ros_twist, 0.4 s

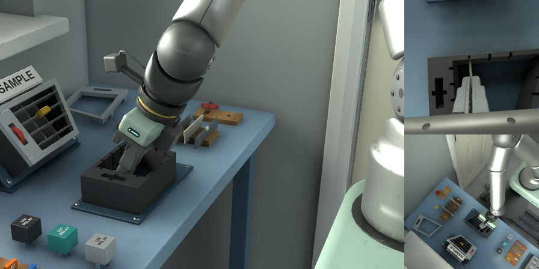R 466 -54 39, 44 -1 -90, 0 -100 0, 2. Base. Camera 42 707 487, 34 -85 -41, -93 -38 2

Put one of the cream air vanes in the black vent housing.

twist: {linear: {x: 0.000, y: 0.000, z: 0.000}, angular: {x: 0.00, y: 0.00, z: 0.00}}
gripper: {position: 0.013}
cmd_vel: {linear: {x: 0.000, y: 0.000}, angular: {z: 0.000}}
